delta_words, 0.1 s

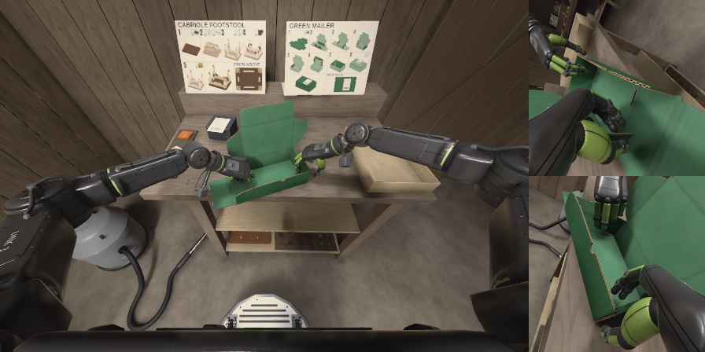R 162 491 450, -4 100 2, -92 -5 40, 49, tips 15 15 125, 24 78 125, 6 78 126, -9 40 66, -21 39 60. L -86 520 437, 1 91 42, -100 0 4, 16, tips 15 -31 125, 24 -62 125, 6 -62 125, -10 -40 67, -22 -39 60. Base. Head 0 49. Camera 1409, 0 75 66, 100 0 0

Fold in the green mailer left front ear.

R left 1 down 1 away 4 ccw 7 close 8t500503500i500495500m500496500r499500500l500500500 L right 0 open 1t500500500i500499500m500500500r500500500l501500499 B500500500 E500499
